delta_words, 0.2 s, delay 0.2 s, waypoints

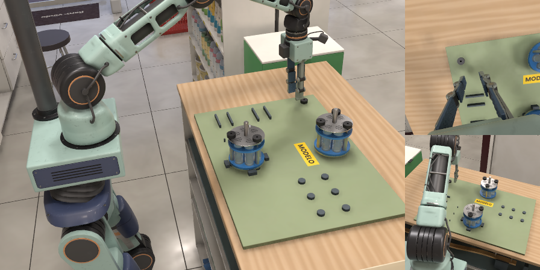R 247 743 1316, 3 100 2, 32 1 -95, 39. Base. Camera 832, -4 56 83, 100 7 0

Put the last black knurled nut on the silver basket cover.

R right 27 down 15 away 31 ccw 6 tipright 1 B500500500
